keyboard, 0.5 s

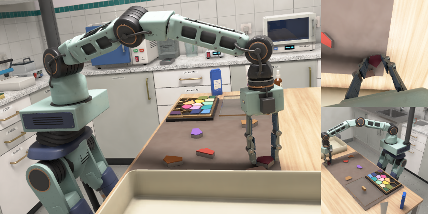R 232 402 846, 0 100 -1, 100 0 9, 47. Base. Camera 447, -3 27 96, 99 12 0

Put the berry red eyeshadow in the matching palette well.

> a6 r37 w15 e2 x2
